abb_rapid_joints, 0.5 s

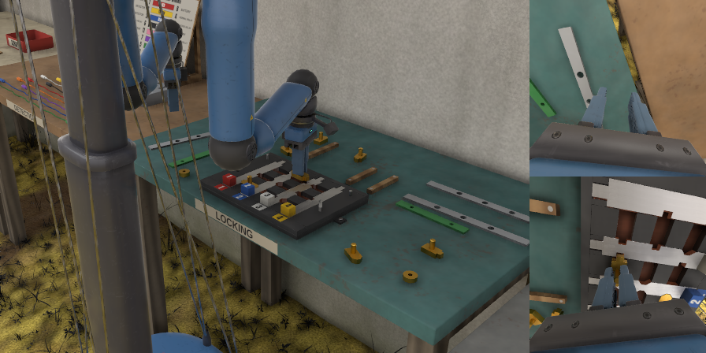R joints -17 -8 112 0 -104 -93, 370 -127 56, 0 0 -100, -94 -34 0, 11. L joints 33 -2 113 0 -111 -65, 358 399 91, 0 0 -100, 52 85 0, 37. Torso joints 787. Base. Camera -714 -1145 769, 61 65 -44, 73 -69 0
T_ROB_R: MoveAbsJ [-16.9,-8.0,112.3,0.3,-104.4,-92.9], vmax, fine, tool0;
T_ROB_R: g_MoveTo 11.1;
T_ROB_L: MoveAbsJ [33.5,-2.3,112.9,-0.1,-110.6,-65.1], vmax, fine, tool0;
T_ROB_L: g_MoveTo 37.0;
Set_torso [786.7];
Set_base [0.0,0.0,0.0];

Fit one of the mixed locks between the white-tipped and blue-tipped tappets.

T_ROB_R: MoveAbsJ [-17.0,-8.2,111.7,0.2,-103.5,-92.8], vmax, fine, tool0;
T_ROB_R: g_MoveTo 0.1;
Set_base [0.1,0.0,0.0];
